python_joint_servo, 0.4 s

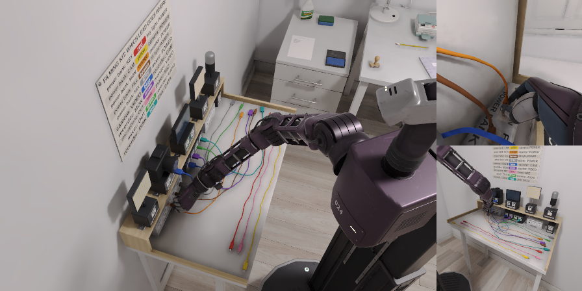R joints 1 50 -31 64 1 11 -16, 450 -417 826, 63 -46 -63, 56 82 -4, 0, tips 18 37 102, 13 55 106, 6 38 53, -9 36 47, -18 35 42. Torso joints 824. Base. Camera 556 292 2048, -22 -58 -78, -93 36 0
arm.servo_j([0.019, 0.869, -0.542, 1.122, 0.022, 0.196, -0.274])
arm.gripper.move(0.000)
arm.move_thumb(0.018, 0.037, 0.102)
arm.move_index(0.013, 0.055, 0.106)
arm.move_middle(0.006, 0.038, 0.053)
arm.move_ring(-0.009, 0.036, 0.047)
arm.move_little(-0.018, 0.035, 0.042)
torso.move(0.824)
base.move(0.000, 0.000, 0.000)

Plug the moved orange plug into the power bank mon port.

arm.servo_j([0.054, 0.877, -0.579, 1.082, 0.018, 0.221, -0.260])
arm.move_thumb(0.012, 0.060, 0.089)
arm.move_index(0.021, 0.014, 0.081)
arm.move_little(-0.018, 0.034, 0.043)
